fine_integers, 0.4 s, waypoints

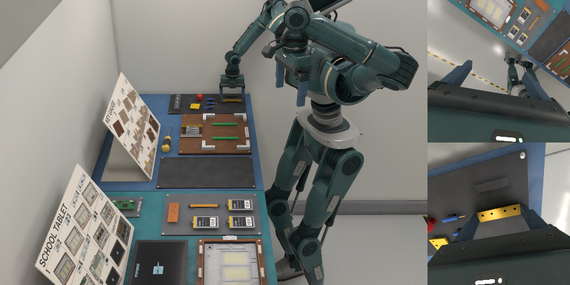R 143 -551 19, 0 0 -100, -94 35 0, 90. L 360 379 521, 0 0 -100, 0 -100 0, 110. Base. Camera 960 1428 1109, -29 -80 -53, -94 34 0
14349,-55054,1852,17923,-25746,-9,8981,35952,37865,52096,-31416,-5,-4,11000,0,0,0

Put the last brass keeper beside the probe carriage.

14349,-55054,3252,17936,-25762,68,7969,35861,37860,52029,-31412,0,-3,11000,-47,36,-7
